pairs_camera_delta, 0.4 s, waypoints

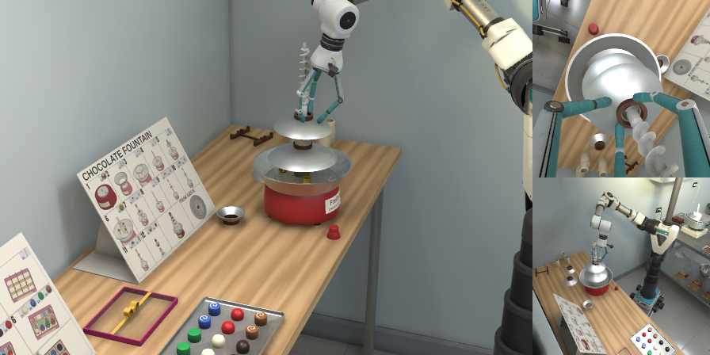R 120 -164 2266, -22 84 49, -89 -38 24, 45, tips 0 -24 198, 28 12 199, -28 13 199. Base. Camera 1078, 0 -91 -42

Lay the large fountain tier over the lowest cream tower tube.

position x=+0 y=+13 z=+5 rotation rx=+0.0 ry=+0.0 rz=+0.1 grip=-14 thumb thumb_x=+0 thumb_y=+0 thumb_z=+0 index index_x=-11 index_y=-1 index_z=-2 middle middle_x=+10 middle_y=-2 middle_z=-2 | base forward=+0 left=+0 turn_left=+0.0
